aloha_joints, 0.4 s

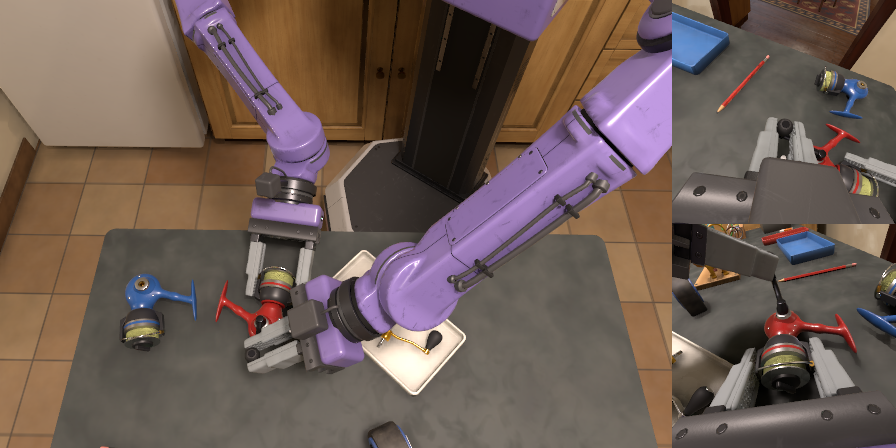R joints 62 22 85 91 -22 51 74, 600 64 23, 81 43 -39, 47 -88 0, 56. L joints 115 21 24 84 99 -17 -145, 688 122 83, 63 -54 -56, -64 -77 1, 17. Torso joints 719. Camera 778 302 713, -39 -30 -87, -60 80 0
[2.005, 0.364, 0.426, 1.463, 1.736, -0.292, -2.524, 0.18, 1.086, 0.379, 1.475, 1.585, -0.385, 0.896, 1.287, 0.60, 0.719]

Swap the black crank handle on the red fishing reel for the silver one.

[2.064, 0.440, 0.380, 1.575, 1.663, -0.350, -2.513, 0.00, 1.086, 0.379, 1.475, 1.585, -0.384, 0.894, 1.287, 0.49, 0.719]
